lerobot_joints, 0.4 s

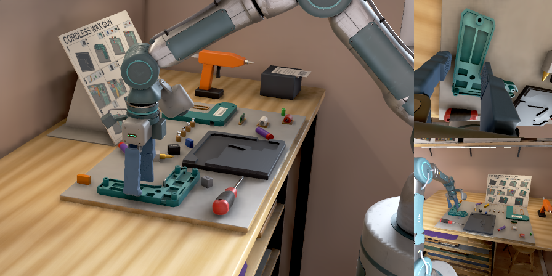R joints -10 37 87 -7 58 -164, 632 78 43, -1 -11 -99, -4 -99 11, 61. Torso joints 116. Base. Camera 201 1349 628, 22 -91 -35, -97 -25 5
{"j1.pos": -9.9, "j2.pos": 36.6, "j3.pos": 86.6, "j4.pos": -7.4, "j5.pos": 58.2, "j6.pos": -164.0, "grip.pos": 68, "t1.pos": 116.4, "forward.pos": 0.0, "left.pos": 0.0, "turn_left.pos": 0.0}

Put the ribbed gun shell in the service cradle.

{"j1.pos": -9.9, "j2.pos": 37.5, "j3.pos": 87.3, "j4.pos": -7.5, "j5.pos": 56.5, "j6.pos": -163.7, "grip.pos": 68, "t1.pos": 116.4, "forward.pos": 0.0, "left.pos": 0.1, "turn_left.pos": 0.0}
